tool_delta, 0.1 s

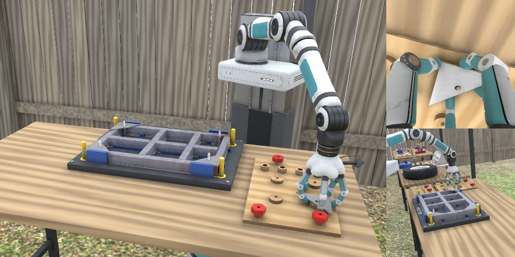R 391 591 990, 0 100 0, -79 0 -62, 73, tips 0 -37 146, 35 -12 147, 30 43 146, -27 36 146, -70 -23 147. Base. Camera 597, 1 35 94, 100 -2 0

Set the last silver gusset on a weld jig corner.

R500501497500500500485t500506498i492504497m499493499r503496499l500500500 B500500500
